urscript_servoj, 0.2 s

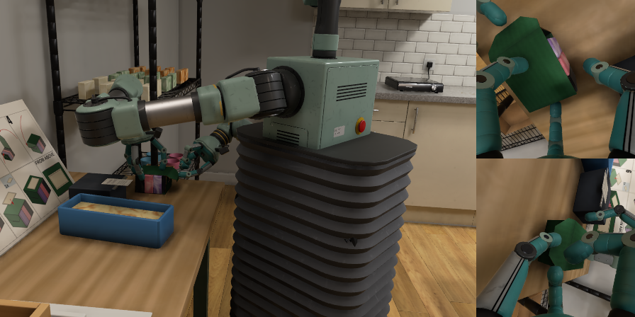R joints 40 10 -65 117 69 -70 60, 352 198 836, 6 85 -52, 71 33 62, 10, tips 0 0 147, 16 10 108, -17 9 108. L joints 70 57 -69 110 134 -119 41, 415 282 846, -17 -14 -98, -62 78 -1, 76, tips 0 46 146, 40 -23 147, -40 -23 146. Torso joints 289. Base. Camera -595 983 1258, 65 -70 -29, -73 -69 4
servoj([0.7044, 0.1806, -1.1272, 2.0403, 1.1998, -1.2200, 1.0434]) # right
rq_move(238) # right
set_thumb([0.000, 0.000, 0.147]) # right
set_index([0.016, 0.010, 0.108]) # right
set_middle([-0.017, 0.009, 0.108]) # right
servoj([1.2231, 0.9965, -1.2081, 1.9179, 2.3460, -2.0840, 0.7111]) # left
rq_move(118) # left
set_thumb([0.000, 0.046, 0.146]) # left
set_index([0.040, -0.023, 0.147]) # left
set_middle([-0.040, -0.023, 0.146]) # left
set_torso([0.289])
set_base([0.000, 0.000, 0.0000])

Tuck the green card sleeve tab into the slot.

servoj([0.6913, 0.1756, -1.1309, 2.0000, 1.1937, -1.1883, 0.9952]) # right
set_thumb([0.000, 0.000, 0.146]) # right
set_index([0.016, 0.010, 0.109]) # right
servoj([1.2225, 0.9947, -1.2142, 1.9208, 2.3355, -2.0874, 0.7193]) # left
rq_move(119) # left
set_index([0.037, -0.025, 0.147]) # left
set_middle([-0.040, -0.023, 0.147]) # left
